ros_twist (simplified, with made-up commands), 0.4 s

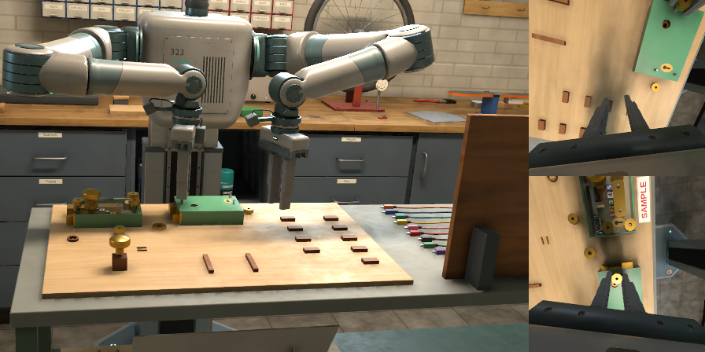R 438 -70 958, 0 -1 -100, -97 26 0, 23. L 512 143 960, 0 0 -100, -93 -36 0, 36. Base. Camera 2021 -291 1481, -93 24 -28, 23 97 7

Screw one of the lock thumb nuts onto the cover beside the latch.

right_twist: {linear: {x: 0.000, y: 0.000, z: -0.024}, angular: {x: 0.00, y: 0.00, z: 0.00}}
right_gripper: {position: 0.013}
left_twist: {linear: {x: 0.000, y: 0.000, z: 0.000}, angular: {x: 0.00, y: 0.00, z: 0.00}}
left_gripper: {position: 0.036}
cmd_vel: {linear: {x: 0.000, y: 0.000}, angular: {z: 0.000}}
